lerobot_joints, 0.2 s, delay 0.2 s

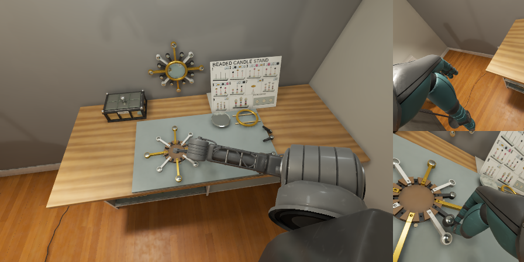R joints -24 31 5 122 -1 -93 89, 341 -435 74, 2 11 -99, 20 -98 -10, 0, tips 15 36 125, 16 56 126, 6 44 65, -10 42 57. L joints 77 37 -58 111 53 -100 60, 548 119 443, 0 0 -100, -100 0 0, 96, tips 15 12 123, 21 -106 124, 4 -106 125, -13 -107 122. Torso joints 540. Base. Head -68 54. Camera 188 -68 815, 22 -55 -81, -93 -38 0
{"right_j1.pos": -24.4, "right_j2.pos": 30.7, "right_j3.pos": 4.9, "right_j4.pos": 122.2, "right_j5.pos": -1.2, "right_j6.pos": -93.5, "right_j7.pos": 89.0, "right_grip.pos": 0, "right_thumb_x.pos": 14.7, "right_thumb_y.pos": 35.7, "right_thumb_z.pos": 124.6, "right_index_x.pos": 15.9, "right_index_y.pos": 56.1, "right_index_z.pos": 125.8, "right_middle_x.pos": 6.5, "right_middle_y.pos": 44.3, "right_middle_z.pos": 64.8, "right_ring_x.pos": -9.9, "right_ring_y.pos": 42.1, "right_ring_z.pos": 57.1, "left_j1.pos": 76.7, "left_j2.pos": 37.2, "left_j3.pos": -58.3, "left_j4.pos": 111.5, "left_j5.pos": 53.0, "left_j6.pos": -99.7, "left_j7.pos": 59.8, "left_grip.pos": 100, "left_thumb_x.pos": 15.0, "left_thumb_y.pos": 12.0, "left_thumb_z.pos": 123.1, "left_index_x.pos": 21.1, "left_index_y.pos": -105.6, "left_index_z.pos": 124.2, "left_middle_x.pos": 4.0, "left_middle_y.pos": -106.2, "left_middle_z.pos": 125.3, "left_ring_x.pos": -12.6, "left_ring_y.pos": -106.9, "left_ring_z.pos": 121.5, "t1.pos": 540.3, "forward.pos": 0.0, "left.pos": 0.0, "turn_left.pos": 0.0, "pan.pos": -67.9, "tilt.pos": 53.8}

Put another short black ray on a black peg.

{"right_j1.pos": -7.2, "right_j2.pos": 35.3, "right_j3.pos": -6.4, "right_j4.pos": 109.3, "right_j5.pos": 7.7, "right_j6.pos": -80.7, "right_j7.pos": 70.0, "right_grip.pos": 0, "right_thumb_x.pos": 15.9, "right_thumb_y.pos": 44.0, "right_thumb_z.pos": 122.4, "right_index_x.pos": 16.9, "right_index_y.pos": 47.4, "right_index_z.pos": 123.0, "right_middle_x.pos": 6.4, "right_middle_y.pos": 44.2, "right_middle_z.pos": 64.6, "right_ring_x.pos": -9.9, "right_ring_y.pos": 41.3, "right_ring_z.pos": 57.9, "left_j1.pos": 76.7, "left_j2.pos": 37.3, "left_j3.pos": -58.3, "left_j4.pos": 111.5, "left_j5.pos": 53.1, "left_j6.pos": -99.7, "left_j7.pos": 59.8, "left_grip.pos": 100, "left_thumb_x.pos": 15.0, "left_thumb_y.pos": 12.0, "left_thumb_z.pos": 123.1, "left_index_x.pos": 21.1, "left_index_y.pos": -105.6, "left_index_z.pos": 124.2, "left_middle_x.pos": 4.0, "left_middle_y.pos": -106.2, "left_middle_z.pos": 125.3, "left_ring_x.pos": -12.6, "left_ring_y.pos": -106.9, "left_ring_z.pos": 121.5, "t1.pos": 540.1, "forward.pos": 0.0, "left.pos": 0.0, "turn_left.pos": 0.0, "pan.pos": -67.8, "tilt.pos": 53.8}
